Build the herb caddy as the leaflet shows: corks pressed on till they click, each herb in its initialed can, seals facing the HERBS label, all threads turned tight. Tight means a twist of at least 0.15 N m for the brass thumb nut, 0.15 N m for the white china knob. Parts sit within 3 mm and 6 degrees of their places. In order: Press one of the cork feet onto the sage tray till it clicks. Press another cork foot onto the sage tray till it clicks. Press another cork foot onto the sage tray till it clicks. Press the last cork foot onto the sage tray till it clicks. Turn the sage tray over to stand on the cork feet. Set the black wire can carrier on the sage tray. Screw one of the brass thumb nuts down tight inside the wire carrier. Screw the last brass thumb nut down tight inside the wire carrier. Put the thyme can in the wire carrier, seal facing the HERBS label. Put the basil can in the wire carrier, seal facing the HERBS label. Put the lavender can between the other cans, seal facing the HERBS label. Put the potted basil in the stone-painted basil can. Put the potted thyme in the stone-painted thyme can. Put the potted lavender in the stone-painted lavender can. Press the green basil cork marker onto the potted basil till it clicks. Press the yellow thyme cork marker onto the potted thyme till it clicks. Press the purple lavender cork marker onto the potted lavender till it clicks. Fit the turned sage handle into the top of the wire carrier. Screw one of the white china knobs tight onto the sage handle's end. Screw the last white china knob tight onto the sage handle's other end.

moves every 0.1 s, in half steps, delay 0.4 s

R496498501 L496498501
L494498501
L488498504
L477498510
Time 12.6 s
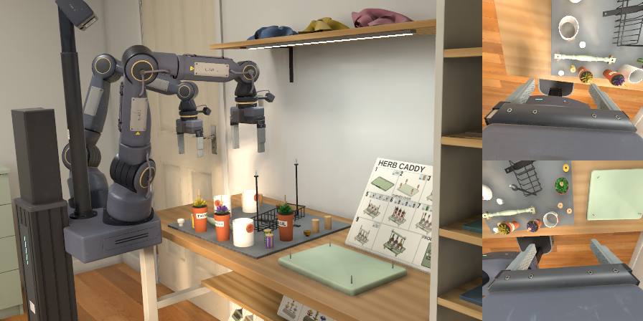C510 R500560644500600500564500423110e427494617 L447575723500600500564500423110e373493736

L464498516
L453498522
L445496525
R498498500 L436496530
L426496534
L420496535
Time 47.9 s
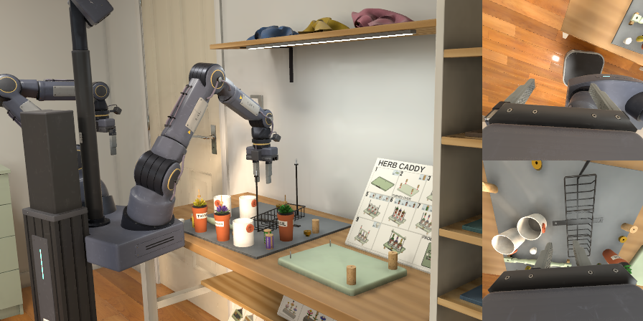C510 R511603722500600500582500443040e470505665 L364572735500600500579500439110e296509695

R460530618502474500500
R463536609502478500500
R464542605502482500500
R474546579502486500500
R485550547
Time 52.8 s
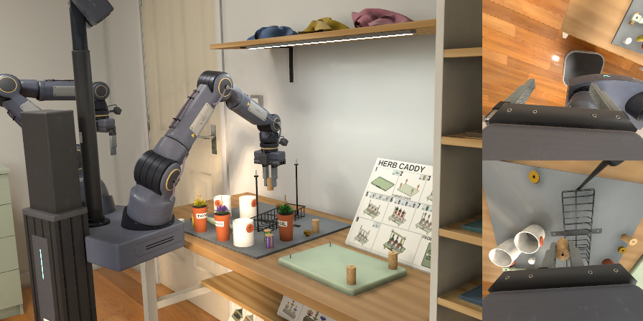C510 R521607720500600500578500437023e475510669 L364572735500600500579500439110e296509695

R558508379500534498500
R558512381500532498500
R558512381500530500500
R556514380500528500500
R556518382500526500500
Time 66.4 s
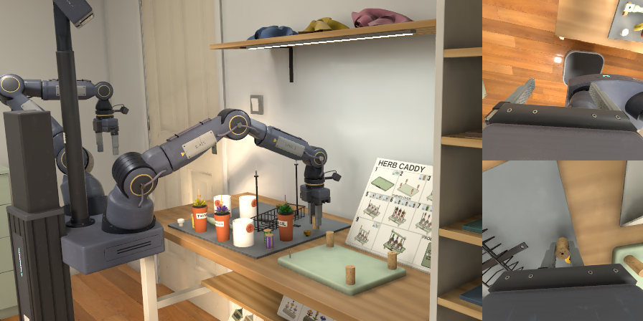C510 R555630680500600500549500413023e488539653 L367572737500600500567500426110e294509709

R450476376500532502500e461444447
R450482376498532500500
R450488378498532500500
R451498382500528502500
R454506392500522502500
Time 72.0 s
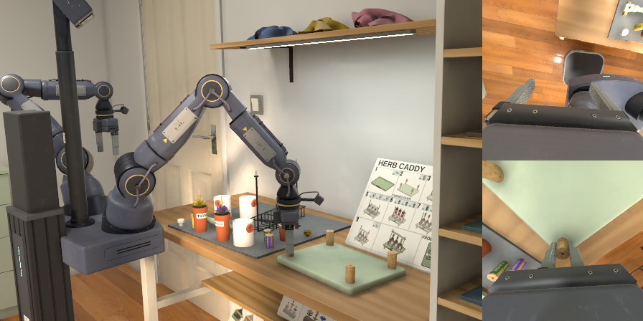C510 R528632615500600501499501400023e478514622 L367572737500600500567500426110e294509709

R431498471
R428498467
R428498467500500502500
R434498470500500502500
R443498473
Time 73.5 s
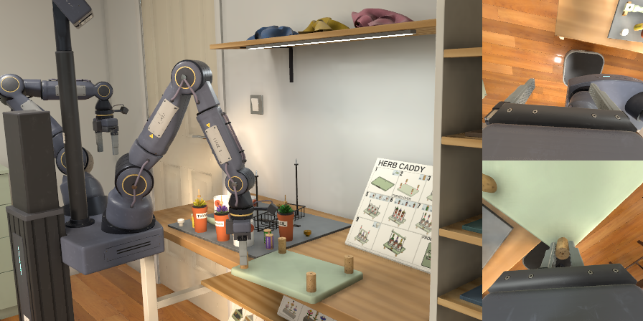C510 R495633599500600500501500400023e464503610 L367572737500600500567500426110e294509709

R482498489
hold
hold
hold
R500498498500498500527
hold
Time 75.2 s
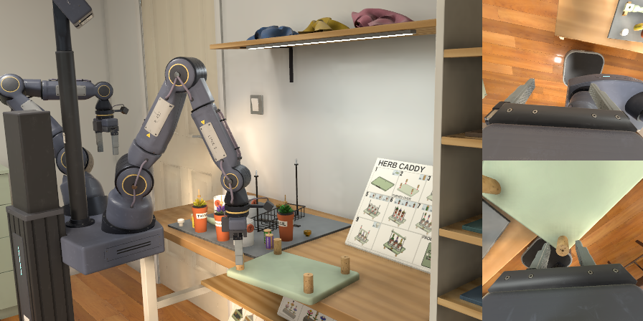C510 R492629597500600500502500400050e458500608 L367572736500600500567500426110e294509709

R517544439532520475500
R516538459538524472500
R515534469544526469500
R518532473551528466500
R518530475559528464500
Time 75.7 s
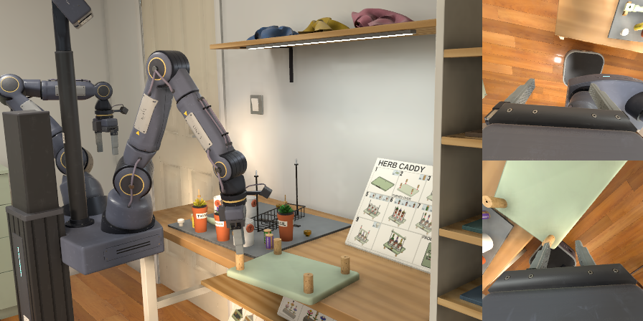C510 R494620584510599512495513401050e451498603 L367572737500600500567500426110e294509709

R519526477565526465500
R517526479570526467500
R515524481572522470500
R514520484573516472500
R512522484571512475500
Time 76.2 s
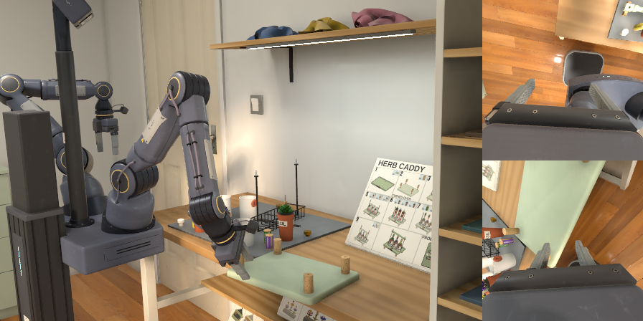C510 R499629575543578545482556419050e465514584 L367572736500600500567500426110e294509709

R514522488564508480500
R518518499546504485500e480598463
R519512507529502489500e480560477
R511504508514500496500e490528489
R503500504504500499500e497510496
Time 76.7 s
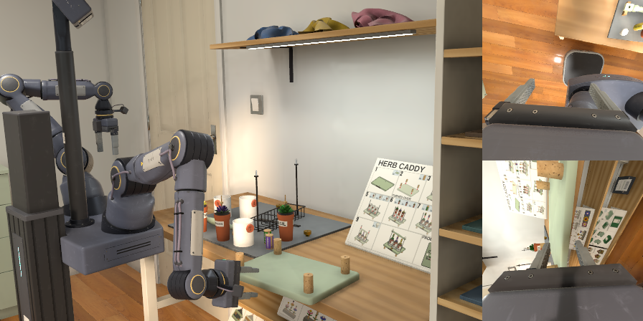C510 R503636569568523570492597475050e466550558 L367572736500600500567500426110e294509709

Re498500498
hold
hold
hold
R512500512
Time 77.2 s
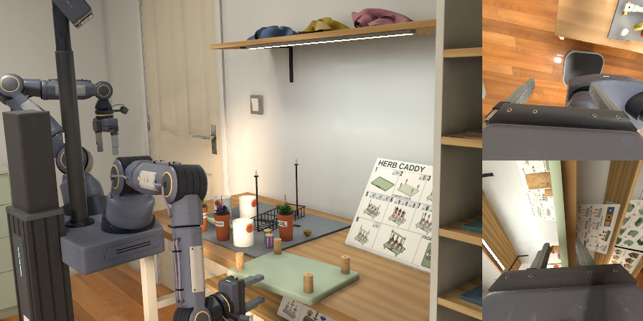C510 R507639569570500572500600500050e462565552 L367572736500600500567500426110e294509709

R524500525
R529498532
R529498532
R527498530
R524498526
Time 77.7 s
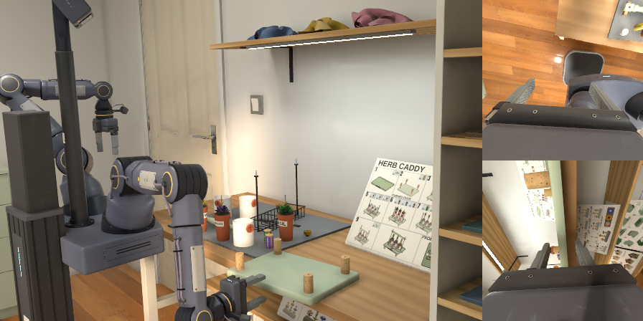C510 R508639571570500572500600500050e463565552 L367572736500600500567500426110e294509709

R513498516
R503500506
hold
hold
R498498500500500500460
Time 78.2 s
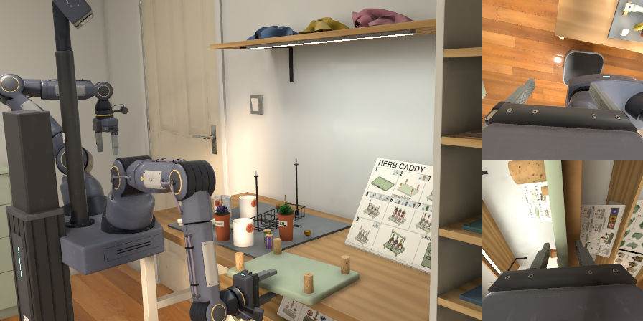C510 R516639578570500572500600500050e467564555 L367572736500600500567500426110e294509709

R498498500500500500460
R500498500500500500460
hold
R498498502500500500464
hold
R498500502
hold
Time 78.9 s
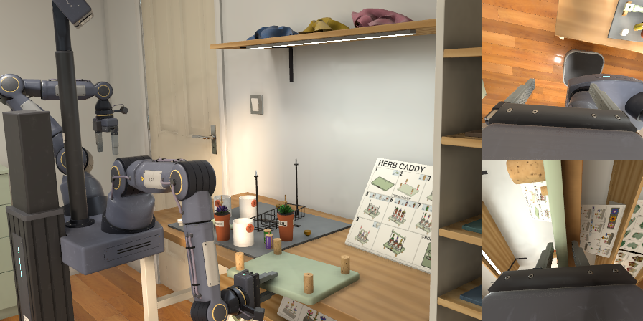C510 R516639578570500572500600500029e467564555 L367572736500600500567500426110e294509709

R500496502
R500474502495500507500
R500446502486500514500
R505416505477500524500
R509398509472500531500
R512384510472502539500
R514380512475506545500
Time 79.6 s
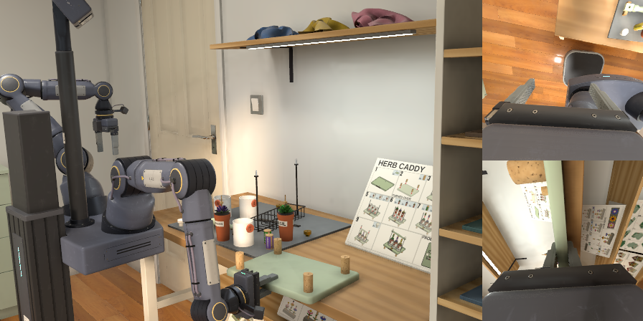C510 R516638578570503571498600498018e467560556 L367572736500600500567500426110e294509709

R516378514479510548500
R518382513484516551500
R518394513487524549500
R518408513491528544500
R518418513493532544500
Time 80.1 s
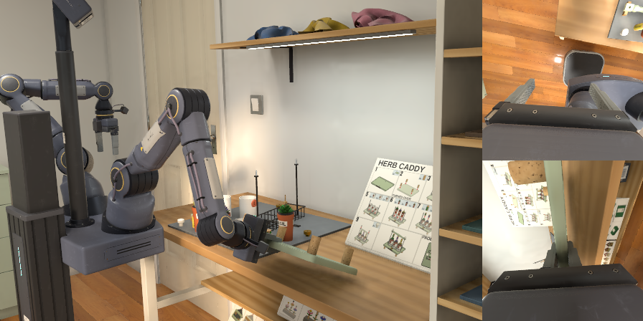C510 R518611580563546563462589473018e462517578 L367572736500600500567500426110e294509709

R520430513493540546500
R523438515493546546500
R521452515495554543500
R523462515494562541500
R523472517498570539500
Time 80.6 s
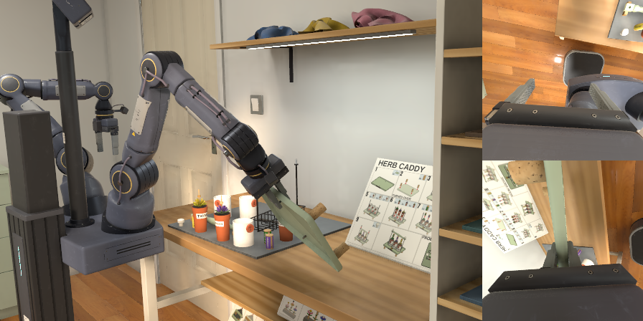C510 R523585584543580542420555476018e445497598 L367572736500600500567500426110e294509709

R521482517499576533500
R519488515502580526500
R516488514505582519500
R512486512508582513500
R508484511513582508500
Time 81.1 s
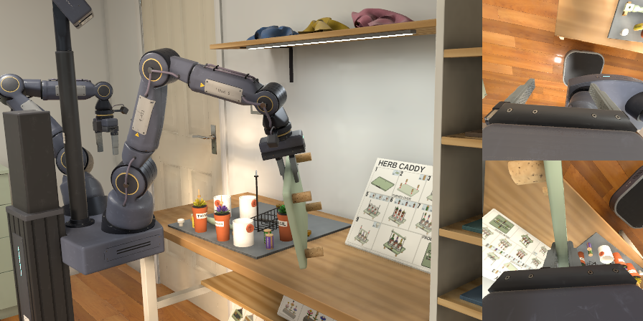C510 R529574588520596519404516523018e446496600 L367572736500600500567500426110e294509709

R505482507520580501500
R505482505526580498500
R501486504532576495500
R498492502537572492500
R496506499545570489500
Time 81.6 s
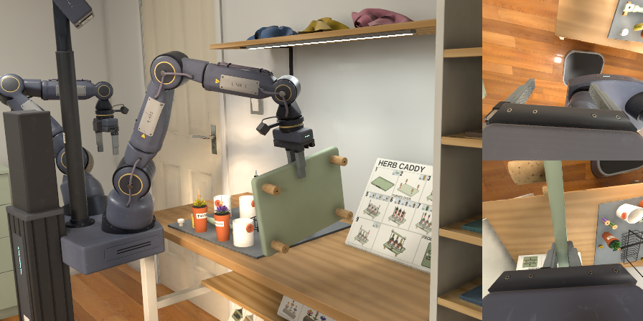C510 R534571592513598512447496585017e451498602 L367572736500600500567500426110e294509709

R496522499552564486500
R494546499558554483500
R494564499560546480500
R491584497562538480500e544526469
R491600495563530476500e570550446
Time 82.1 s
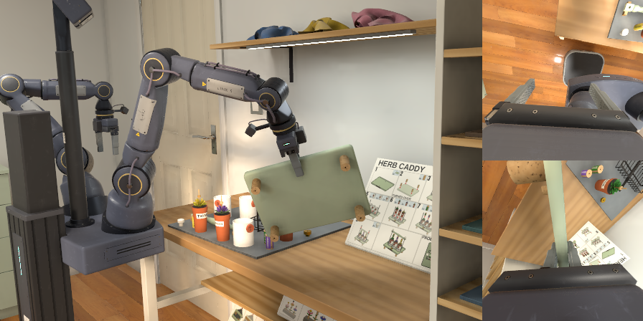C510 R535570593533590529514465593018e445495601 L367572736500600500567500426110e294509709

R493608491560520472500e592580427
R493614493555514467500
R493608495547508464500
R493602497540504461500
R493594497533502464500
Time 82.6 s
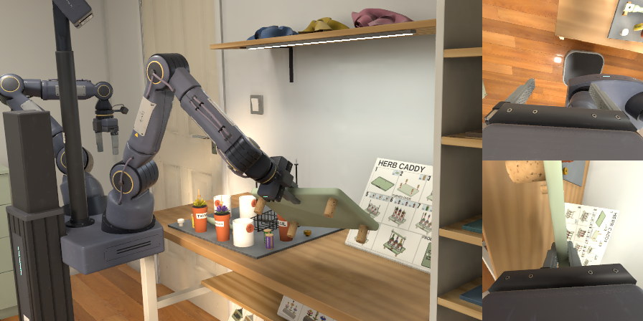C510 R534589592564557552534419547018e452501595 L367572736500600500567500426110e294509709

R494572499520502475500
R496546501510500486500
R496526503505500493500
R498514502
R498508502
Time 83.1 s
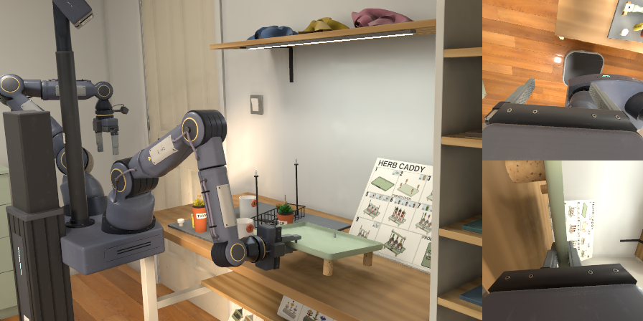C510 R533619590578508561506400505018e474539571 L367572736500600500567500426110e294510709

R498504500
hold
hold
hold
hold
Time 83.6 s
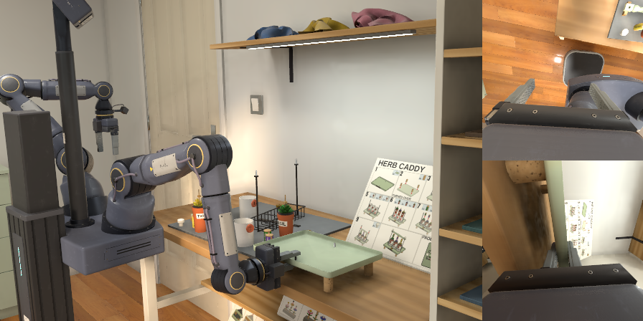C510 R532627590579501561501400501018e477550567 L367572736500600500567500426110e294509709

R498498502500500500528
hold
hold
hold
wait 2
R495500497
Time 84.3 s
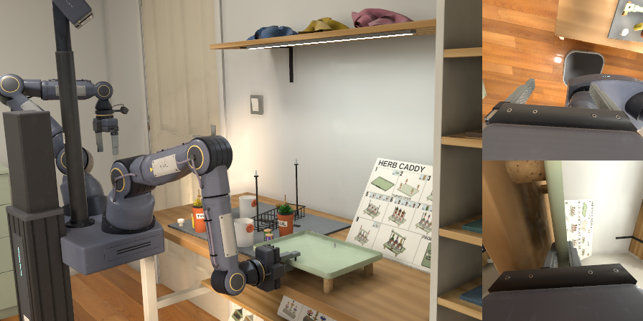C510 R532628590579501561500400500018e477551567 L367572736500600500567500426110e294509709

R477500483
R454498467498500500500
R443498458482500503500
R443498458464498506500
R459494474445494511500
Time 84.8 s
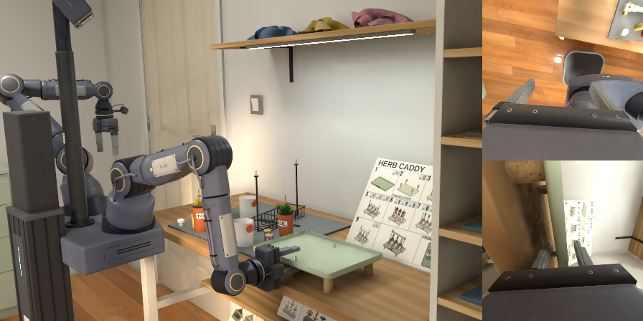C510 R532628590579500561500400500046e477551567 L367572736500600500567500426110e294509709

R476492490430488515500
R488490500424482518500
R490488502426478518500
R490484504428472520500
R491482506431468523500
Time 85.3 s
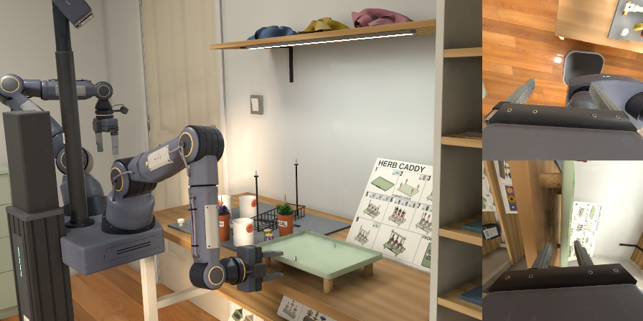C510 R519628581578519560505403525046e472541567 L367572736500600500567500426110e294509709

R491480509433462525500
R492476511439460526500
R496468515444458529500
R499462520446456533500
R503454530455456534500
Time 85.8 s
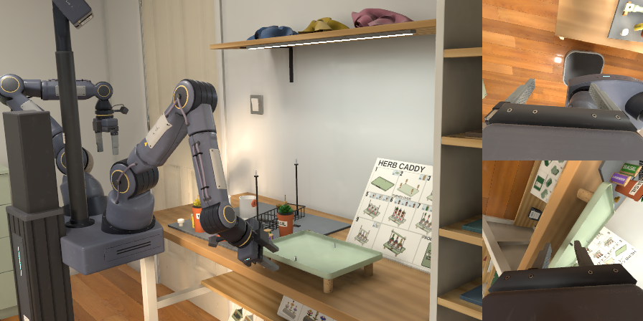C510 R516624581557569545505443582046e467515587 L367572736500600500567500426110e294509709

R508442539459454533500
R512428553467462532500
R521416570476472526500
R527410583485482519500
R533408590491490509500
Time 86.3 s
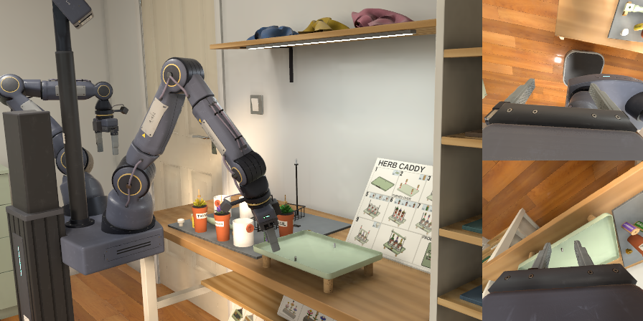C510 R516615586522596518476488596046e458501604 L367572736500600500567500426110e294509709

R535412596
R536416598501500504500
R536424598
R538428601
R532450584
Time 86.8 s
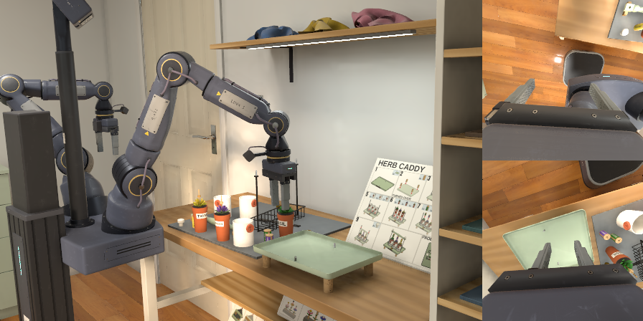C510 R523593605501600500454501589046e453497612 L367572737500600500567500426110e294509709

R523472565
R513488543
R504498515
hold
hold
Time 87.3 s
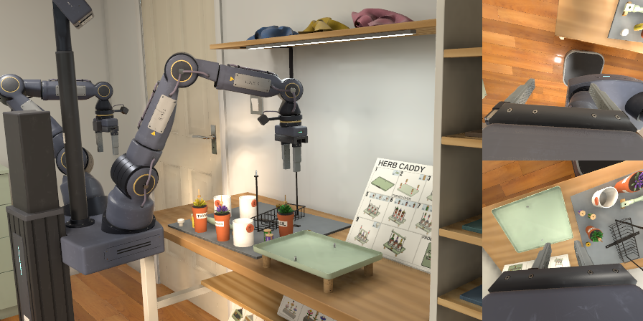C510 R533573631500600499454501589046e457498621 L367572737500600500567500426110e294509709

hold
R498498498
hold
R497498496
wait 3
B500500504
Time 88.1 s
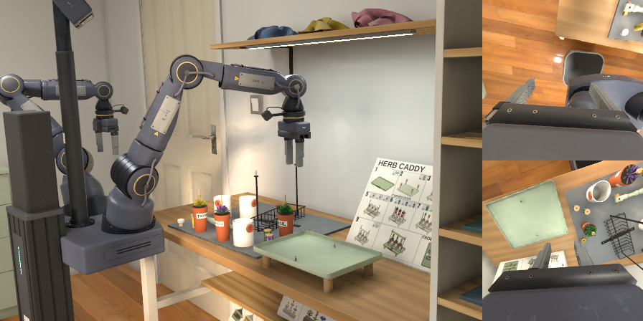C510 R535572636500600500454500589046e459499624 L367572737500600500567500426110e294509709

B501501516
B503502532
B505503546
B505503557
B505504565
B506504570
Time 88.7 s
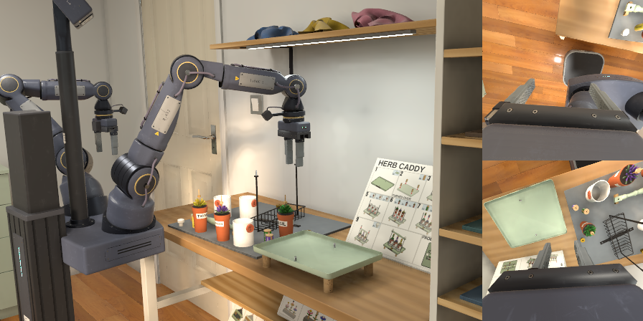C510 R535572639500600500453500588046e459499626 L366572736500600500569500428110e293509708

B506504568
B506504563
B505504558
B504503545
B502502530
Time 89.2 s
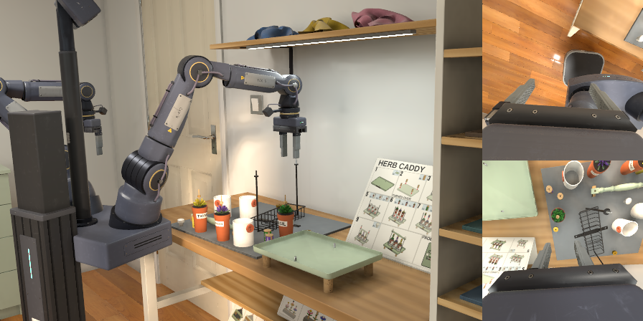C510 R534572678500600500434500576046e463499649 L347572737500600500583500444110e283509693

B501501514
hold
hold
hold
hold
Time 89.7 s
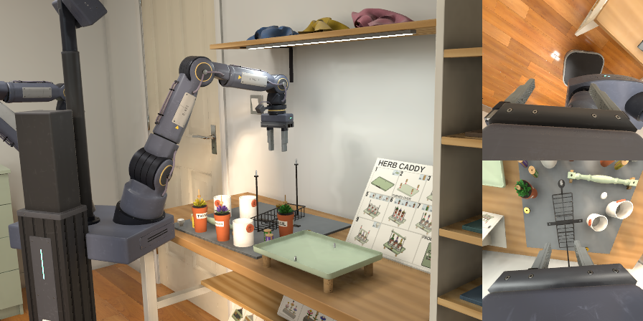C510 R526572711500600499421500562046e462499669 L332572733500600500592500461110e276510678

R498516498500500500540
R498538500500500500540
R500572502500500500540
R500602502500500500540
R498620500502500500540
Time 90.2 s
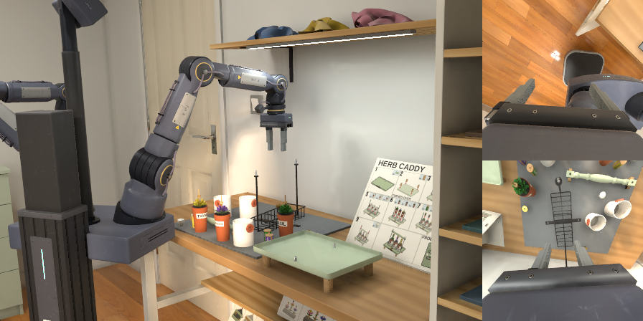C510 R525572712500600500421500561046e462499669 L331572733500600500592500461110e276509678

R498626500502498498540
R498620500502498498530
R498610500
R500588498
R500564498
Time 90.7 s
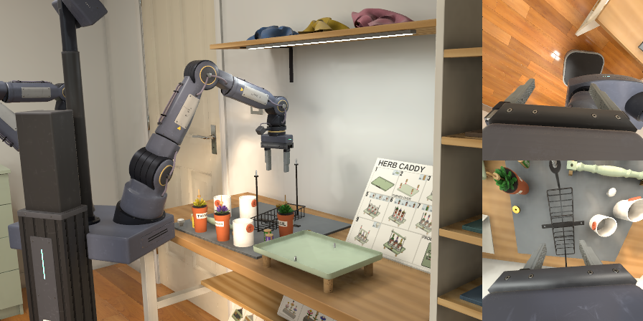C510 R525594713499600500421500562073e465503675 L331572733500600500592500461110e276509678

R498532500
R498508498
hold
hold
hold
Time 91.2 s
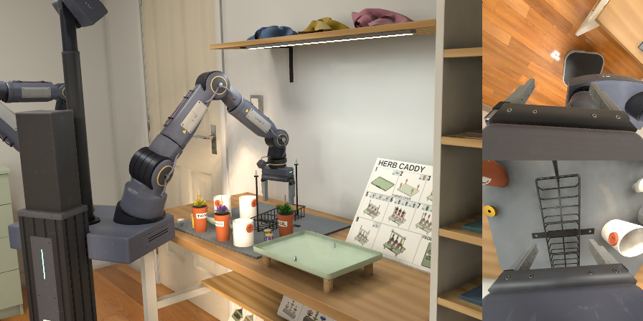C510 R525621713500600500421500561103e473512684 L331572733500600500592500461110e276509678

hold
R498498500
R498500502
hold
R500498500
hold
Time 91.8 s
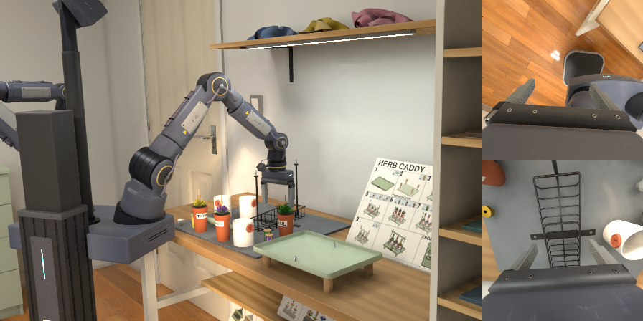C510 R525622713500600500421500561103e473512684 L331572733500600500592500461110e276509678

hold
R500520498
R502542498
R502552498
R502546498
R498528498500500500500
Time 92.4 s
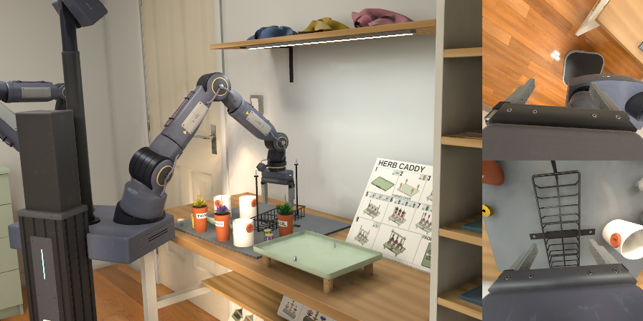C510 R525622714500600500421500561103e473513685 L331572733500600500592500461110e276509678

hold
hold
hold
R500500500500500500460
R500500500500500500460
